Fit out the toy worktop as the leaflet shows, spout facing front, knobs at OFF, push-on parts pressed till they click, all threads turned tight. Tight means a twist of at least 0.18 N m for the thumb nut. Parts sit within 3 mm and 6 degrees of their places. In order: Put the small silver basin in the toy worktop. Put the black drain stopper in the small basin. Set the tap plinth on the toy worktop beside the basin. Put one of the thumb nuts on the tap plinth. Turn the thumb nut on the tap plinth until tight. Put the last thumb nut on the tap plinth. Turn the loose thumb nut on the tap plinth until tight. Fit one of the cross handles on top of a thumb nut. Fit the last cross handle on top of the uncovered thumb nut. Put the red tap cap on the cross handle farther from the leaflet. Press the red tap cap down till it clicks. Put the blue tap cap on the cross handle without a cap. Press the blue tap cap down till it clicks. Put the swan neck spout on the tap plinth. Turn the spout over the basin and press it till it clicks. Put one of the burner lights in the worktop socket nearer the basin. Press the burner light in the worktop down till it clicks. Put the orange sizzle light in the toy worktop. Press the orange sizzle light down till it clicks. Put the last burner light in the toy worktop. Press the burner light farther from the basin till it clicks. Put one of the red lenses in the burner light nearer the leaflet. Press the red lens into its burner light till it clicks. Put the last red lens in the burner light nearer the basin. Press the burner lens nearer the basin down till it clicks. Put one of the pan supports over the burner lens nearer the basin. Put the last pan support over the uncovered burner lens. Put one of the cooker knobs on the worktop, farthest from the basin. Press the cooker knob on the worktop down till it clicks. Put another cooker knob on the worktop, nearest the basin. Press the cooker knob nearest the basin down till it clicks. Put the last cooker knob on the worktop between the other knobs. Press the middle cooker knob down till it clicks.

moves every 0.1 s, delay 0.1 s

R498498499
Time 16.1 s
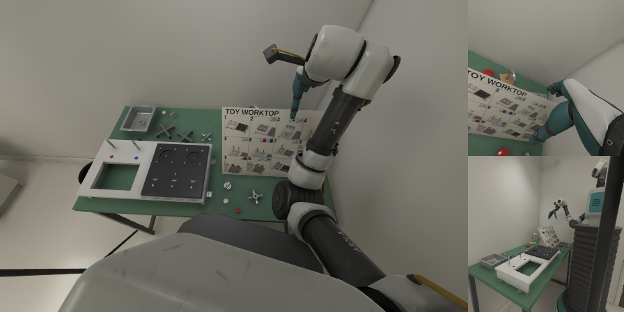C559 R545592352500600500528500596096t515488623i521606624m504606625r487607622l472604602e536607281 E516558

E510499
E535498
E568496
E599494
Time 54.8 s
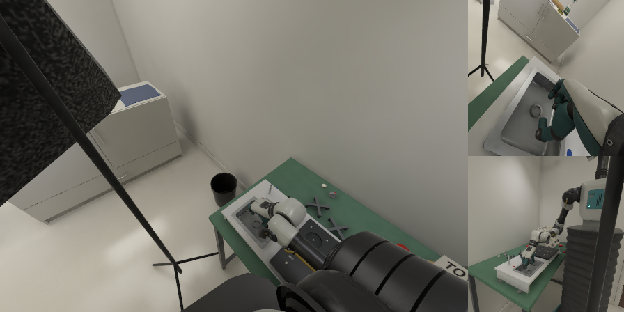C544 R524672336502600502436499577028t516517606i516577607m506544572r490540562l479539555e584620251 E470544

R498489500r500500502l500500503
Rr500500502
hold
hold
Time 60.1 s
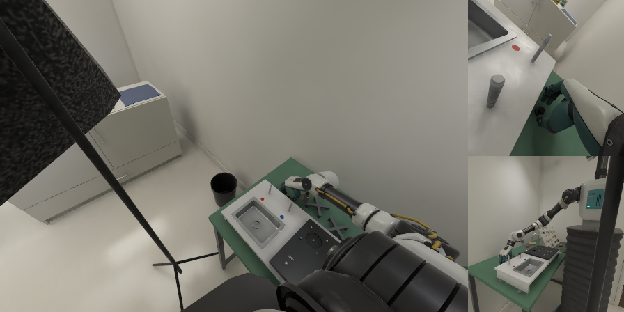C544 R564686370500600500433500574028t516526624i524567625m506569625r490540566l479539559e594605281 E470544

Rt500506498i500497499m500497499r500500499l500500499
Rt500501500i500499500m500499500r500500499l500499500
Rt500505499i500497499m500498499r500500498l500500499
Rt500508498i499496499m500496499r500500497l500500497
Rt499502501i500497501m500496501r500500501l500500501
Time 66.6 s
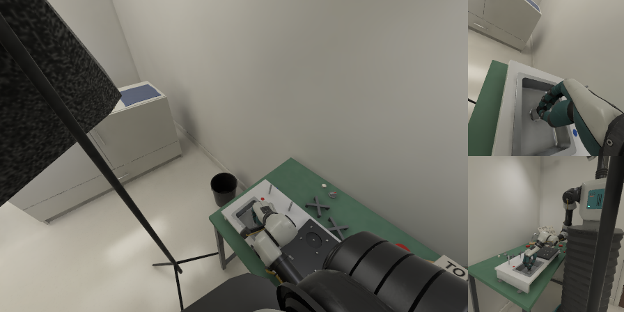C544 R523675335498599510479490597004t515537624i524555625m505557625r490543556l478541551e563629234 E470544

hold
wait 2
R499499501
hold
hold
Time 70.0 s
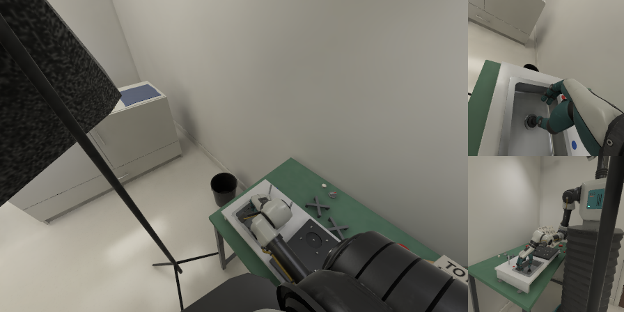C544 R522675342500600500479500598034t515523624i524571625m506571625r490541562l478540557e562632246 E470544

R499506498i500499500
R499506498r500500502
R500506499r500500502l501500501
hold
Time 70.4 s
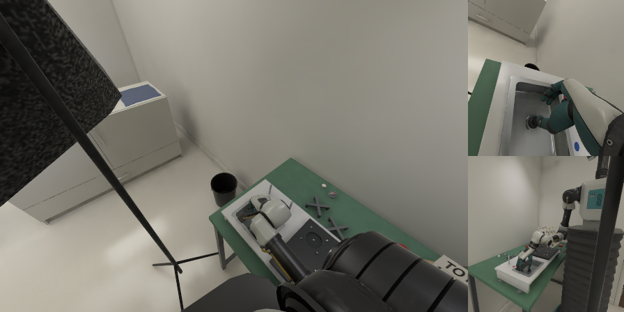C544 R522676343499600500479500598032t515524624i524570625m506571625r490541565l478540558e562632247 E470544

Rr500499501
Rt500498501r500499501l500499501
R500506499
hold
R500505499t499496501i500502500m500501500
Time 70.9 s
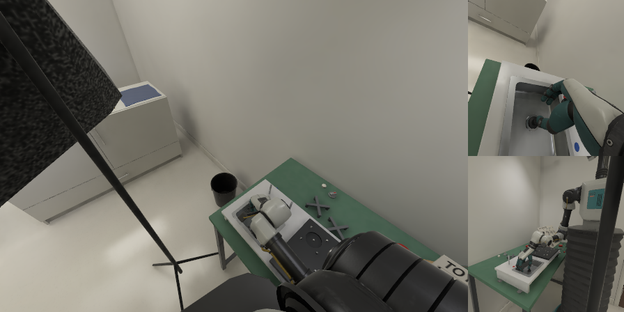C544 R522676343499600500479500598033t515524624i524571625m506571625r490540566l479539560e562632248 E470544

R500503499
R500499499t499495500
R500494499
R501480503500500499500t499496500
R503462511498500499500t500501500
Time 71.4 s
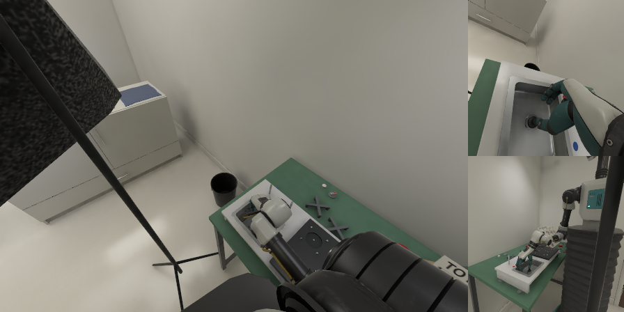C544 R523674343500600499479501598039t515519624i524572625m506572626r490540566l479539560e563631248 E470544

R508452523496500499500
R514455536494500499500
R520463545494501498500
R524468549494502498500t500501500
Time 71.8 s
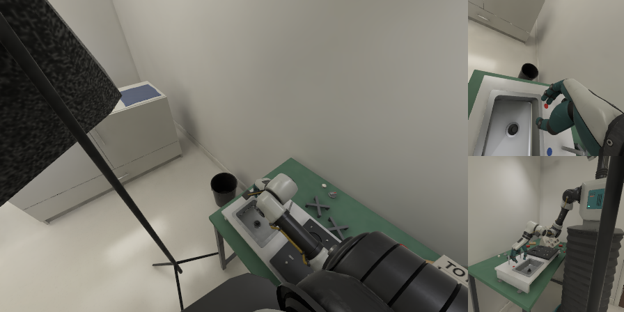C544 R528657355501600493480507598037t515521625i524572625m506572626r490540566l479539560e576624269 E470544

R526470548494503499500
R528470548494503499500
R529470546495503499500
R531470545495504499500
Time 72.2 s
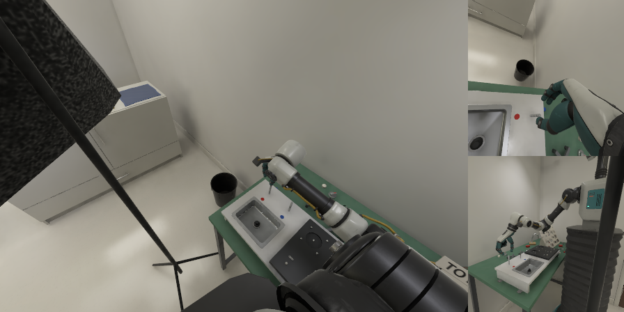C544 R539646373502599484484516597036t515521625i524572625m506572626r490540566l479539560e584611289 E470544

R534470543495505499500
R535470542494505499500
R537469540494505499500
R539468538494506499500
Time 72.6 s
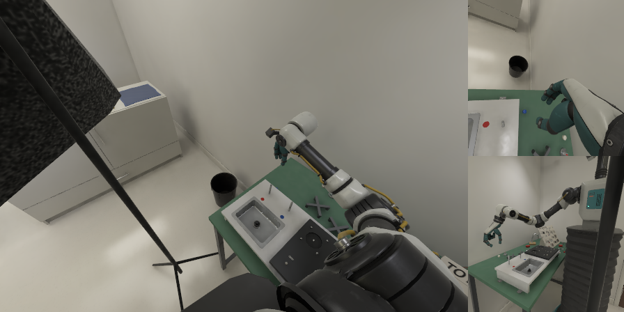C544 R553635389502597476490524597036t515521625i524572625m506572626r490540566l479539560e581602303 E470544

R541468534495506498500
R543466531494506499500
R538469524495505499500
R530475517496504499500
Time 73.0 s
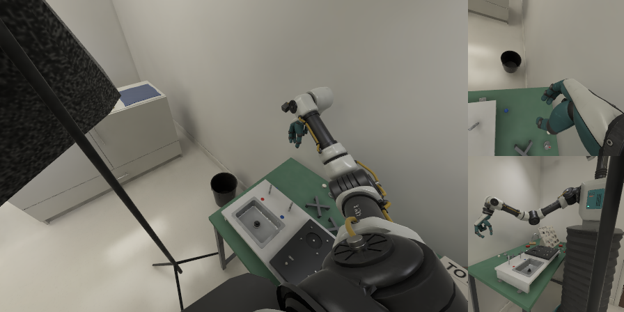C544 R569623401500595468498532595036t515521625i524572625m506572626r490540566l479539560e572593316 E470544

R518485509497502499500
R508491503
hold
hold
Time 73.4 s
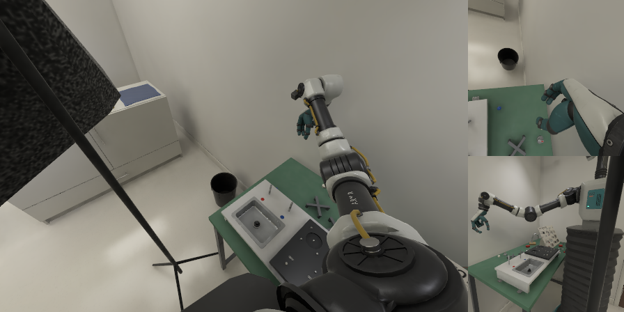C544 R574619404500594465500535594036t515521625i524572625m506572626r490540566l479539560e568588321 E470544

hold
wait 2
R499498497
R500498496
R500498496
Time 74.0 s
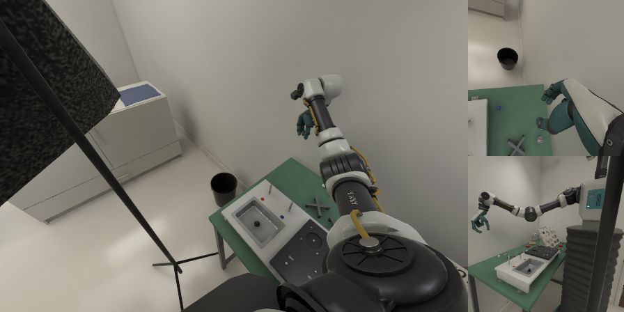C544 R574619403500594465500535594036t515521625i524572625m506572626r490540566l479539560e568589321 E470544

hold
hold
hold
B498500496
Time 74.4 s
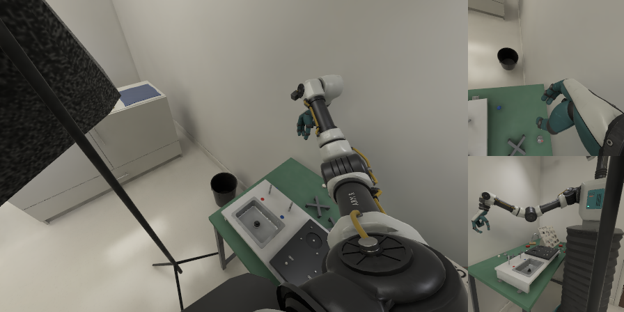C544 R574619403500594465500535594036t515521625i524572625m506572626r490540566l479539560e568589321 E470544

B493499487
B487499476
B481498465
B475498455
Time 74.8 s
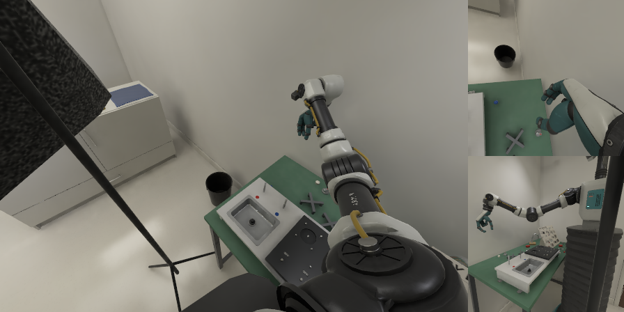C544 R575620402500594465500535594036t515521625i524572625m506572626r490540566l479539560e570589319 E470544

B470498445
B466499438
B462498431
B459498426
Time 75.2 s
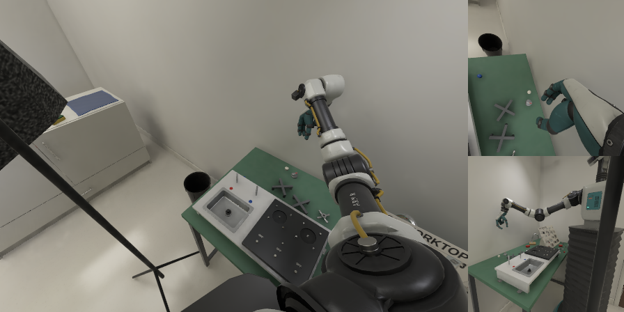C544 R574619403500594465500535594036t515521625i524572625m506572626r490540566l479539560e569589320 E470544

B457498421
R500498497 B456499418
B455499417
B455499418
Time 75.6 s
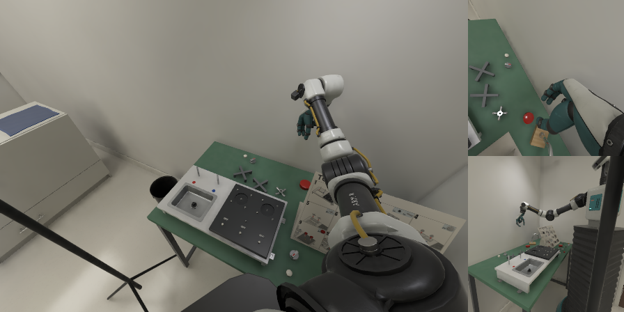C544 R574619403500594465500535594036t515521625i524572625m506572626r490540566l479539560e568589320 E470544

B456498420
B459498425
B462498429
B466499437
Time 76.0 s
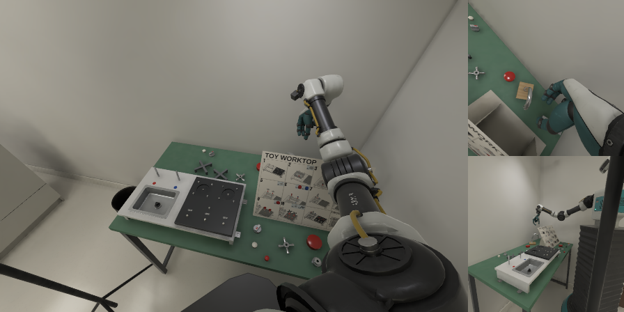C544 R573619403500594466500534594036t515521625i524572625m506572626r490540566l479539560e568589321 E470544

B470499444
B475498454
B480498463
B485499473
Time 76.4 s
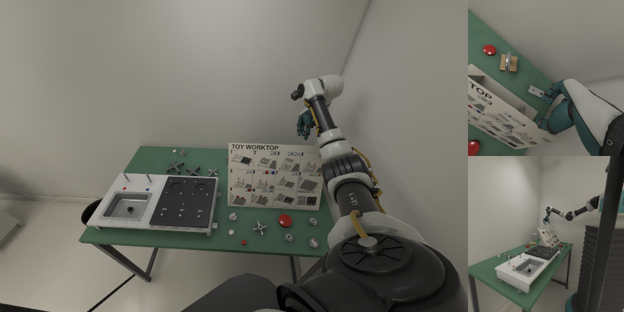C544 R574619403500594466500534594036t515521625i524572625m506572626r490540566l479539560e568589321 E470544

B492500485
hold
hold
hold
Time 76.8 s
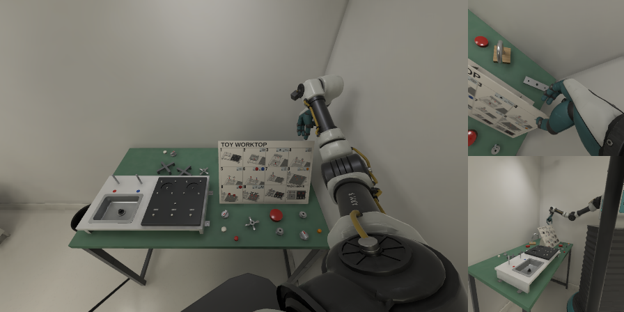C544 R574619403500594466500534594036t515521625i524572625m506572626r490540566l479539560e568589321 E470544

hold
hold
hold
hold
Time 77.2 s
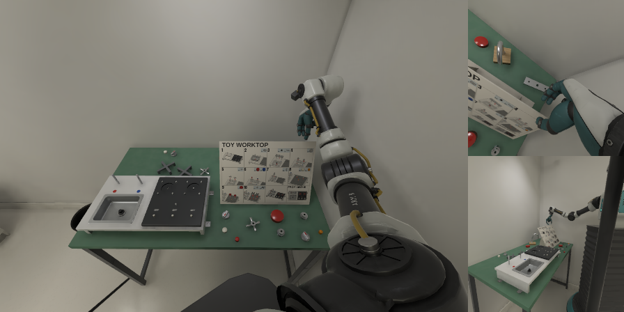C544 R574619403500594465500535594036t515521625i524572625m506572626r490540566l479539560e569589320 E470544

hold
hold
hold
hold
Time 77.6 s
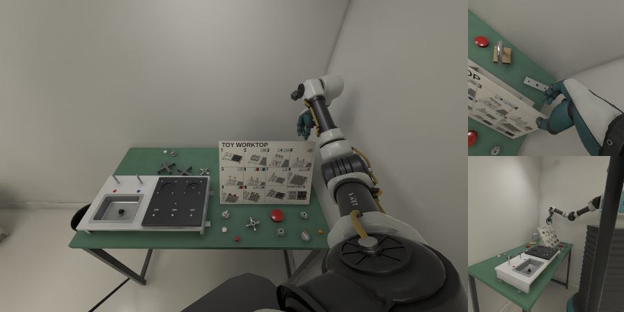C544 R574619403500594465500535594036t515521625i524572625m506572626r490540566l479539560e569589320 E470544

R503502495t500506500i500495500m500495500
R506506492
R507509491i500495500m500494500
R505510492501501500500t500501500i500499500m500499500
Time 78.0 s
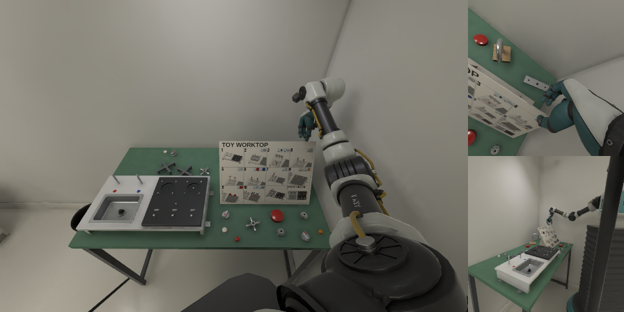C544 R576622401500594465500535594026t515527625i524568625m506567626r490540566l479539560e572590318 E470544

R503512492t500505499i500497500m500497499r500500499l500500499
R501514492t500502500i500497500m500498500r500501500l501500500
R500511493t500504499i500498499m500497499
R499507495t500499500i500499500m500501500
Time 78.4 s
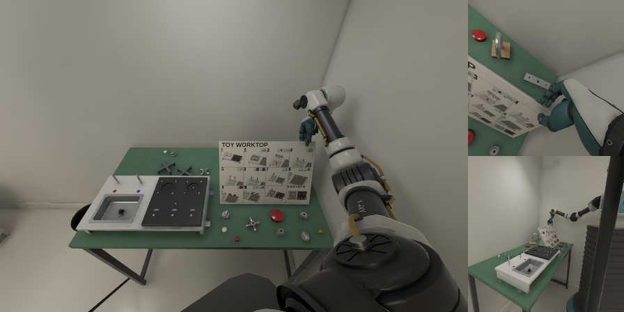C544 R577628399500594466501534594020t515530624i524565625m506564625r490540566l479539560e576592314 E470544

R499502497t500499500m500500501
Rt500499501m500500501
hold
hold
hold
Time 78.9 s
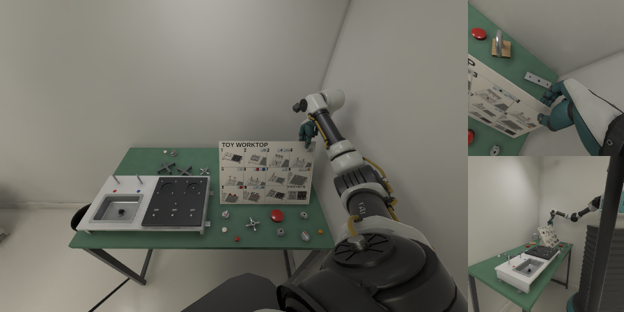C544 R577629399500594466501534594021t515529625i524565625m506564626r490541566l479539560e577592314 E470544

Rt500507500i500495500m500494500
hold
Rt500507500i500495500m500494500
Rt500506499i500495500m500494499
Rt500506500i500495500m500494500
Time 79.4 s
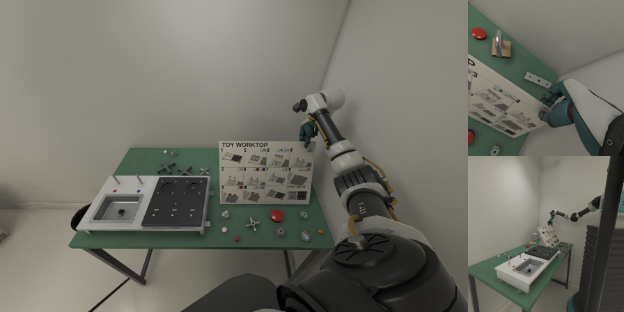C544 R577629399500594466501534594007t515537625i524559626m506557626r490541566l479539560e577592314 E470544

Rt500505500i500494500m500494500
Rt500499500i500494500m500496500
Rt500506498i499498499m500497498
Rt501515494i498495497m499494496r500500498l500501498
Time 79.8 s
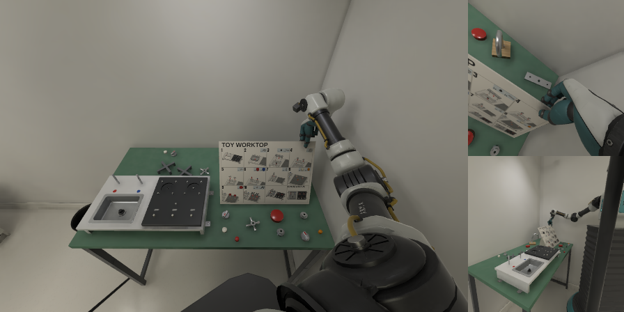C544 R577628399500594466501534594001t515537625i524553626m507553626r490541566l479539560e577592314 E470544

Rt502525490i498493496m499491494r500500497l500500497
R500496498t503525489i498491496m499489494
R500493498t503524490r500500497l500500497
R499492497t503523491r500500497
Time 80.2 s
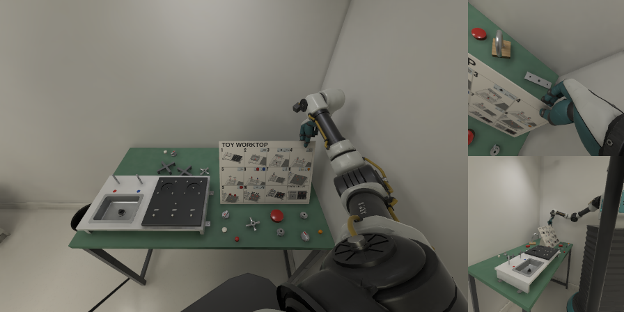C544 R577628399500594466501534594000t515541624i524554625m507553625r490541563l479539557e577592314 E470544

R498494495500501500500m498488494l501501498
R498497491500502500500i498490496r500500497l501501498
R497497488500504500500
R497497485500505500500t503522490m500487493r499500497l500500498
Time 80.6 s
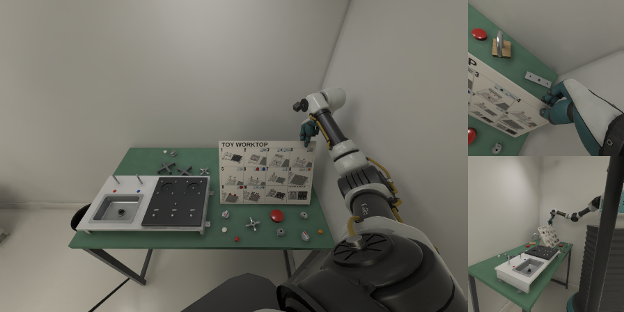C544 R576627396499594466503534594000t515541624i524554625m505554626r491541560l479540554e580592311 E470544

R495497484500505500500
R495498485500504500500r500501498l500500498
R495498488
R497500493
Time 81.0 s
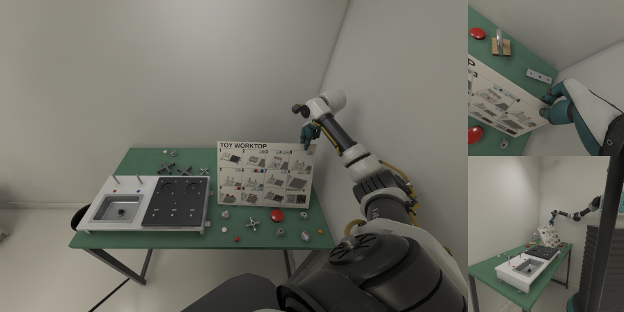C544 R575627391497594466508534594000t516541624i524554625m509554626r490541557l479540552e587590306 E470544

R498502497500501500500r499501499l500501499
R499503499
hold
Rr500501499l500501500
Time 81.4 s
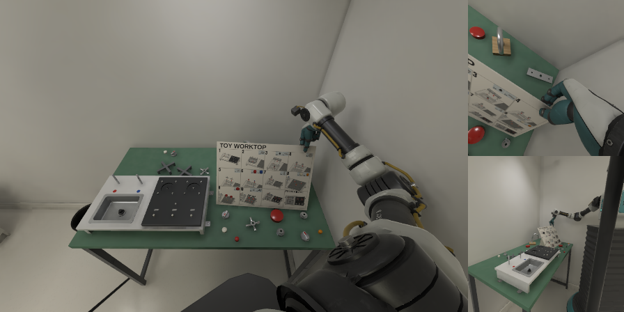C544 R575628391497594466509534594000t516541624i524554625m509554626r490542557l478541551e588590306 E470544

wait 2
R499498498t501511496i498495498m498493497
Rt499500500i500499500m500499500r500499500
Rt500498500i500502500m500502500
Rt500496500i501504500m501504500
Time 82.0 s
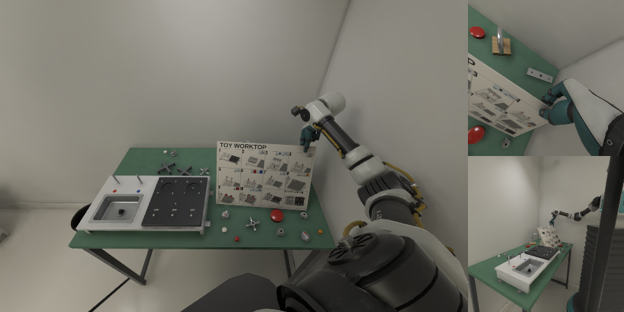C544 R575628391497594466509534594001t515539625i524555625m509555626r490542556l478542551e588590306 E470544

Rt500490500i501511500m501511499r500499502l500499502
Rt500486499i500513500m499513499r500499504l500499503
Rt500490499i499508500m498509499l501498505
Rt500496500m497503500r500499506l500499503
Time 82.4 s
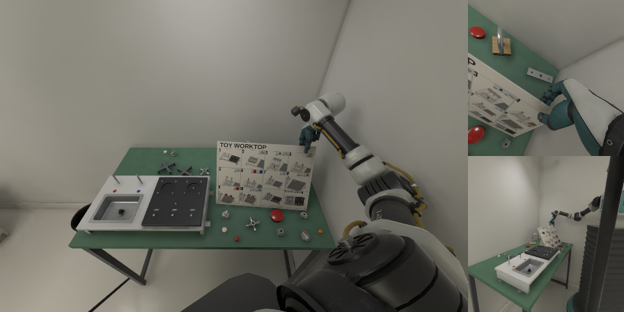C544 R575628391497594466509534594025t516527624i524567625m508567625r490541560l478541554e588590306 E470544

Rl501498503
Rr500500504l501499503
R499496500r500500502
R500490502r500500502
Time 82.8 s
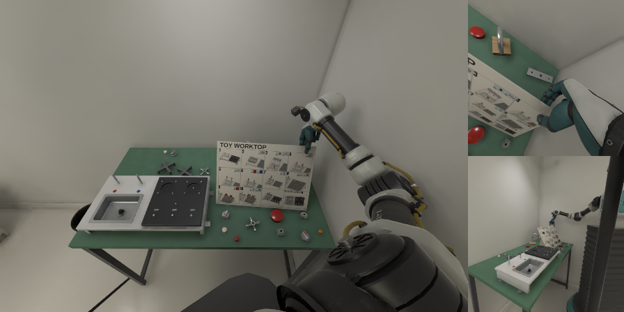C544 R575628391497594466509534594025t516527625i524567625m506567625r490540565l479539558e588590306 E470544

R500484504l500500502
R500478506
R500477506
R500478506
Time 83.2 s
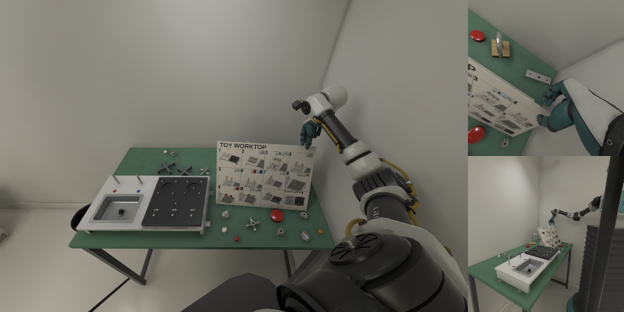C544 R575621393497594466509534594025t516527625i524567625m506567625r490540566l479539560e585589309 E470544

R499485504
R499491501
hold
hold
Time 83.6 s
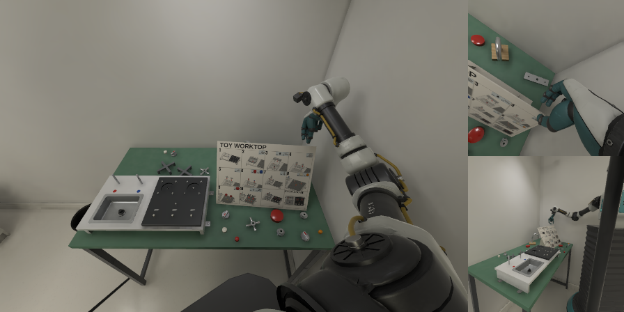C544 R575618395497594466509534594025t516527625i524567625m506567625r490540566l479539560e582589312 E470544

hold
hold
B500498507
B501493519
B502488533
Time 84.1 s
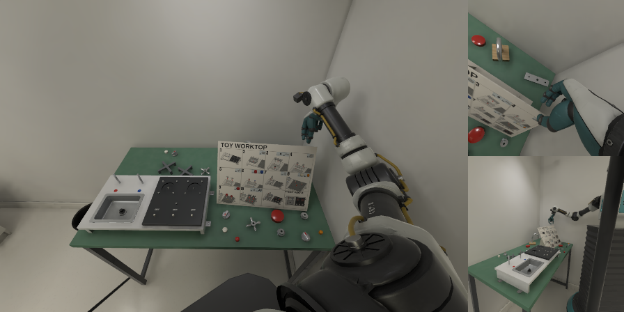C544 R575617395497594466509534594025t516527625i524567625m506567625r490540566l479539560e583589312 E470544

B502484545
B503481556
B504477565
B504475572
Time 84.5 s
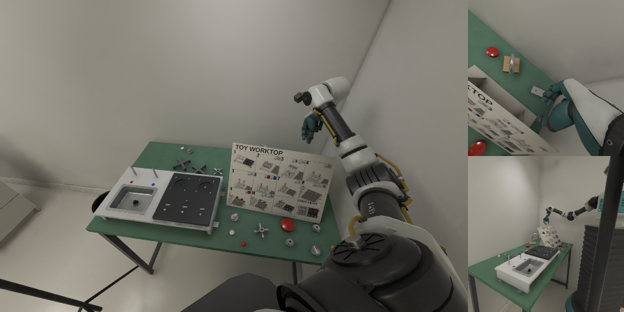C544 R575618395497594466509534594025t516527625i524567625m506567625r490540566l479539560e582589312 E470544

B504474576
B505473578
B505473577
B505475573
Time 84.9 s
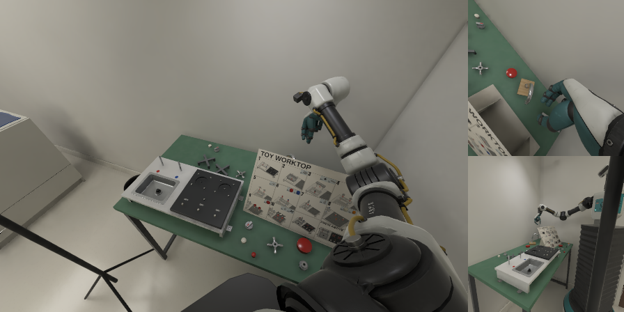C544 R575618395497594466509534594025t516527625i524567625m506567625r490540566l479539560e582589312 E470544

B504477568
B504480558
B503484548
B502488536
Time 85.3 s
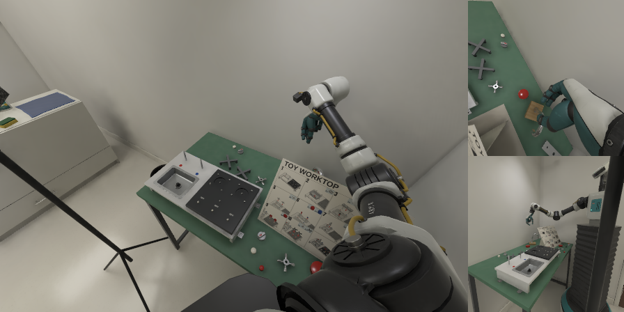C544 R575618394497594466509534594025t516527625i524567625m506567625r490540566l479539560e582589311 E470544

B501493522
hold
hold
hold
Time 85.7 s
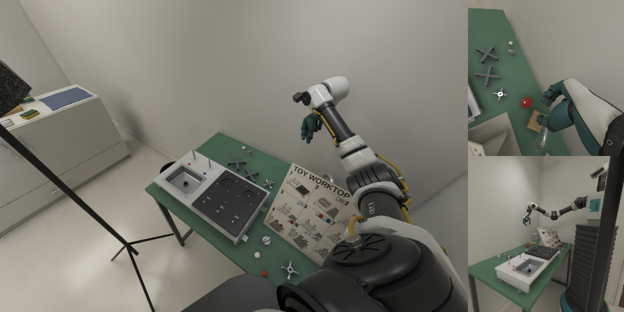C544 R575618394497594466509534594025t516527625i524567625m506567625r490540566l479539560e582589311 E470544

hold
hold
R500501500500499500500t499499500i500501500m500501500
R502507502503494499500t499487500i500513500m500513500
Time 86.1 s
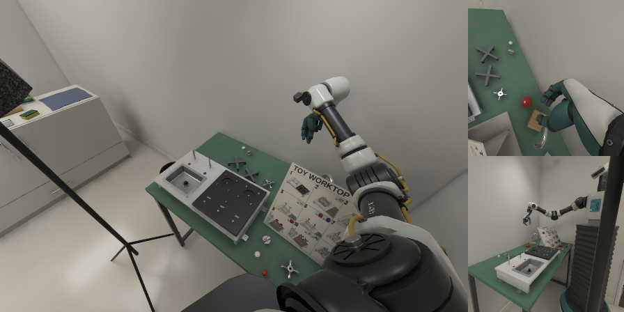C544 R575618395497594466509534594025t515527625i524567625m506567625r490540566l479539560e582589312 E470544

R504516505506487498500t500475500i500525500m500525500
R509528509510479496500t500466499i500533500m500534500
R514538511514472493500t500472498m500528500
R522546510516469490500i500513499
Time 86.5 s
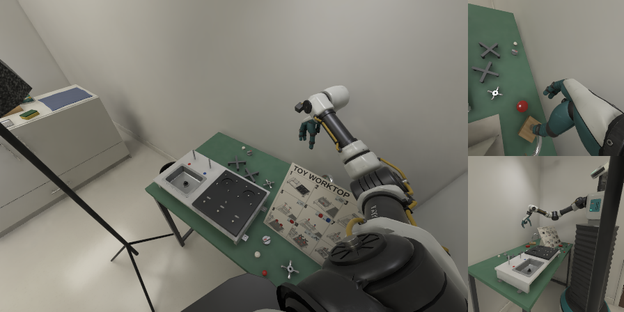C544 R579628399509597478486523596091t515494624i524600626m506600626r490540566l479539560e586590307 E470544

R528549506516470489500i500506498
R533547502516473487500
R535542498516475486500
R535534495515478486500i500503499
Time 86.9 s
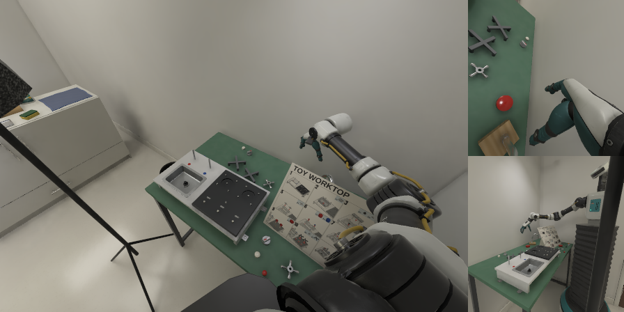C544 R591647402529596505454509588096t515488623i524603625m506606626r490540566l479539560e593591299 E470544

R534529493513480486500
R533525491510485488500
R532523488507489491500
R529520484503496497500
